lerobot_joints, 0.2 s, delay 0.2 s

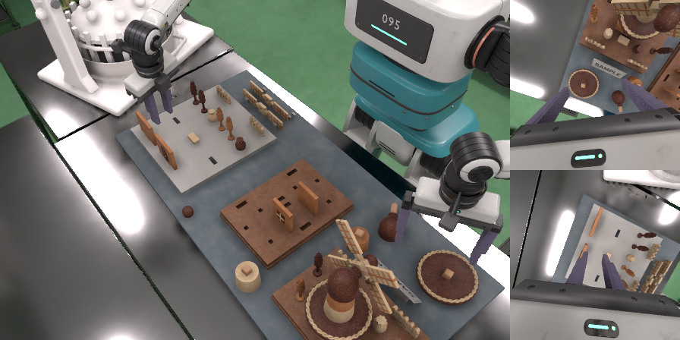R joints 110 32 -122 62 -73 86 101, 579 -336 167, -4 -17 -99, -97 -21 8, 34. L joints 107 76 -99 117 -83 95 -109, 380 360 181, 0 0 -100, 50 -86 -1, 128. Torso joints 360. Base. Camera 910 545 997, -36 -53 -77, -78 62 -6
{"right_j1.pos": 109.6, "right_j2.pos": 32.0, "right_j3.pos": -122.3, "right_j4.pos": 61.6, "right_j5.pos": -72.7, "right_j6.pos": 86.0, "right_j7.pos": 100.8, "right_grip.pos": 27, "left_j1.pos": 107.3, "left_j2.pos": 76.1, "left_j3.pos": -98.9, "left_j4.pos": 116.6, "left_j5.pos": -82.9, "left_j6.pos": 95.5, "left_j7.pos": -109.4, "left_grip.pos": 100, "t1.pos": 360.4, "forward.pos": 0.0, "left.pos": 0.0, "turn_left.pos": 0.0}

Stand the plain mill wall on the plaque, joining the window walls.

{"right_j1.pos": 105.0, "right_j2.pos": 34.3, "right_j3.pos": -124.3, "right_j4.pos": 53.3, "right_j5.pos": -75.9, "right_j6.pos": 80.8, "right_j7.pos": 106.0, "right_grip.pos": 27, "left_j1.pos": 107.3, "left_j2.pos": 76.1, "left_j3.pos": -98.9, "left_j4.pos": 116.6, "left_j5.pos": -82.9, "left_j6.pos": 95.5, "left_j7.pos": -109.4, "left_grip.pos": 100, "t1.pos": 360.4, "forward.pos": -0.1, "left.pos": 0.0, "turn_left.pos": 0.0}
